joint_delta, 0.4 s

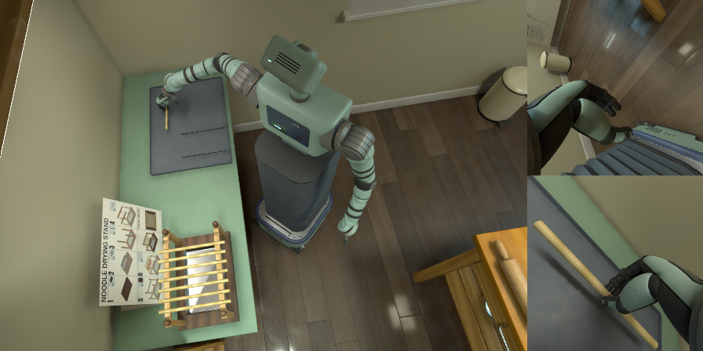R joints -32 52 26 67 77 -39 8, 139 -750 858, -1 0 -100, 71 -70 0, 7, tips 13 28 105, 19 48 106, 4 48 106. L joints -12 16 -10 46 38 -69 148, 39 353 556, 5 -40 -92, 79 -55 28, 30, tips 13 -18 104, 17 -61 105, 3 -60 105. Torso joints 369. Base. Camera 620 382 2300, -30 -29 -91, -60 80 -6

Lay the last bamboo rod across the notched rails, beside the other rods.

R496499500509493499511493t501513496i499492497m500494498 L500500500500500500500499t500500500 B500500500
